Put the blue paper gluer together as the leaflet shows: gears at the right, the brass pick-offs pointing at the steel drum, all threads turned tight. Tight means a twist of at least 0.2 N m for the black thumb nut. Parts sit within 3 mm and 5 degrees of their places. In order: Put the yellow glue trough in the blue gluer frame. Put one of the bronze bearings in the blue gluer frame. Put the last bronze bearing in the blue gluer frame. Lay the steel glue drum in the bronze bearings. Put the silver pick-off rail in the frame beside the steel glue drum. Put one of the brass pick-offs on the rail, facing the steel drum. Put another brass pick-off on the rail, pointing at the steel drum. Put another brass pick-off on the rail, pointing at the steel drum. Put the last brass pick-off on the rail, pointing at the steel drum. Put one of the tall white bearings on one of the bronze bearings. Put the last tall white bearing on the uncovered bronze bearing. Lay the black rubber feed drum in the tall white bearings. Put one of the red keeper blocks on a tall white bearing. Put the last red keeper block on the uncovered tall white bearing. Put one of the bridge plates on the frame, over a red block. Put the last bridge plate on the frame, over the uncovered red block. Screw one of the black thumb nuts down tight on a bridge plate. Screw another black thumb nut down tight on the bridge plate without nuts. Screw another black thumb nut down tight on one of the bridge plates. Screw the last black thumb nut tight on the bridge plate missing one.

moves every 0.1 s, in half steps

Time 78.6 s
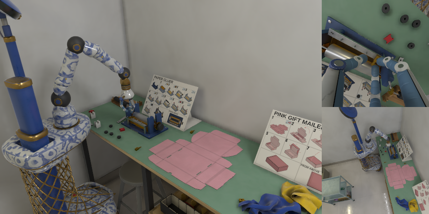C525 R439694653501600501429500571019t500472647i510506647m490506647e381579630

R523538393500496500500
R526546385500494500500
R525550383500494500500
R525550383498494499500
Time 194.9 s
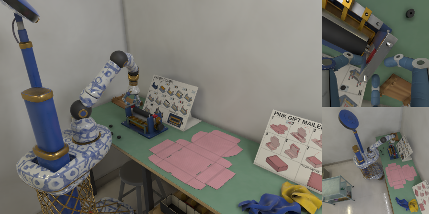C525 R442698686489599499429493570047t500464634i525515632m475515632e439599616

Rt500505498i502501500
Rt500506498
hold
hold
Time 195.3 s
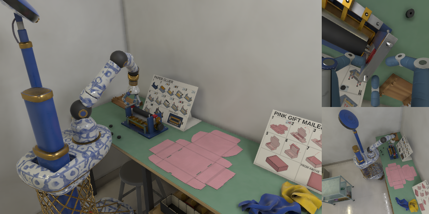C525 R442698686489599499429493570046t500468632i526516632m473515632e439599616

R500492500
R498482499
R491468499498504499500
R478456499498512499500
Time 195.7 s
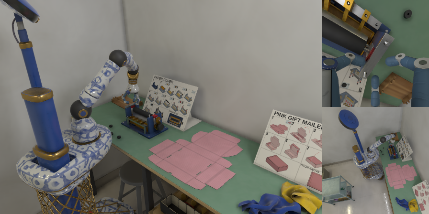C525 R441695686489599499430493571046t500469632i526516632m473515632e437597615

R451460499497528498500
R418476498495548496500
R394502497494562495500
R382522496494570495500
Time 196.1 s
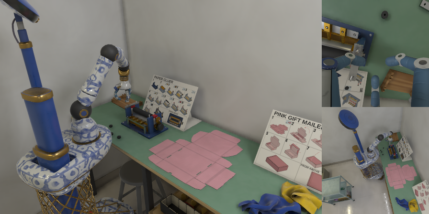C525 R429689686491600500450496587046t500469632i526516632m473515632e426589615

R379540497494572495500
R382554496494570495500e446496540
R384562498496568495500e446504548
R386562497496568495500e438508552
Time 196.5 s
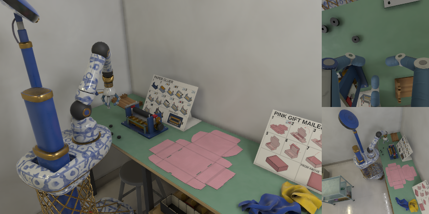C525 R400701686495600499506501600046t500469632i526516632m473515632e413587624

R385562496499568494500e430512553
R386564494499568494500
R389562497501566496500
R394558497501564496500
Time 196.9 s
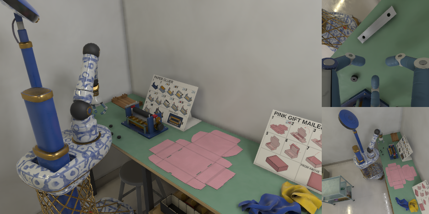C525 R375715685498600499554501584046t500469632i527516632m473515632e396591636

R414546497501552496500
R441532497502536497500
R467518498503522500500
R486506499
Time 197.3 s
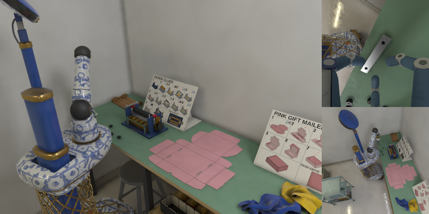C525 R362722685501600500575500566046t500469632i527516632m473515632e383595642

hold
hold
R500500500
R499510504
R498522506
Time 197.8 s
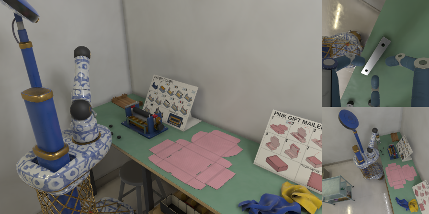C525 R361723685500600501577499564046t500469632i526516632m473515632e383596642

R498528503
R499526502
R502520501500500500500
R502512501
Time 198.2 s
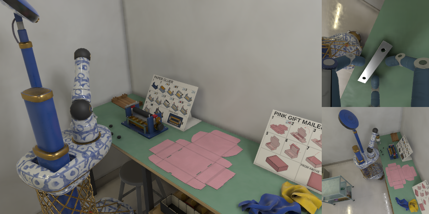C525 R360729686500600500576500564046t500469632i526516632m473515632e382599646

hold
hold
Rt500501500i498499500m502499500
Rt500503500i496498500m504498500
hold
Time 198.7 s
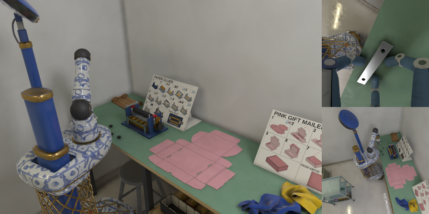C525 R360730686500600500576500565043t500470632i525515632m475514632e381600646

Ri496498500m504498500
Rt500505500i496498500m504498500
R500502500t500505500i497498500m504498500
Ri497498500m504498500
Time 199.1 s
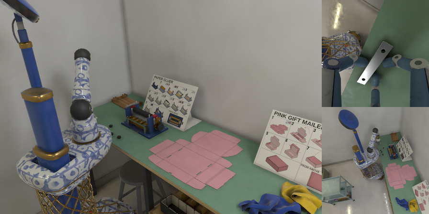C525 R360730686500600500576500565034t500474632i521513632m479512632e381600646

Rt500503501i497498501m504498501
Rt500503501i497498501m504498501
Rt500498500i496498500m504497500
Ri496497500m499500500
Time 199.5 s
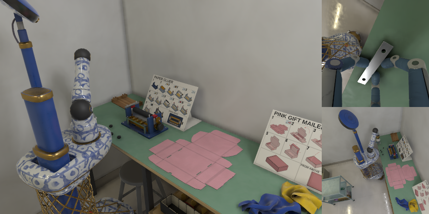C525 R360730686500600500576500565026t500477633i518511633m483510633e381600646

R500502500i496497500
Ri496497500
Rt500502500i500499500m500499500
Rt500504499i499499498m504498498
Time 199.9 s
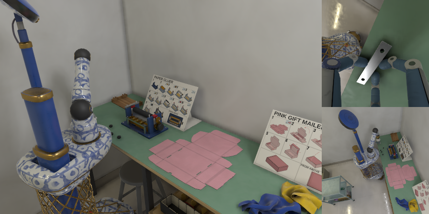C525 R360730686500600500576500565026t500475632i514509633m482510632e381600646

Rt500505498i497498497m506496497
Rm505497498
Rt500504499i496497498
Ri497497499m501498500
hold
